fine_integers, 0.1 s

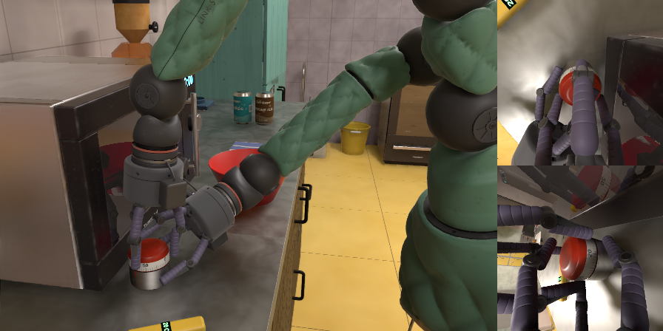R 170 635 939, -32 89 -32, 87 14 -47, 72. L 171 633 954, 2 13 -99, 16 98 13, 61. Camera -406 693 1304, 87 -34 -35, -36 -93 0
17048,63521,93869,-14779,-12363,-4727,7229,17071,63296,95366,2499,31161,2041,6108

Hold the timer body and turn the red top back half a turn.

17031,63578,93774,-14819,-12359,-4737,6593,17093,63302,95279,2463,31158,2126,7657
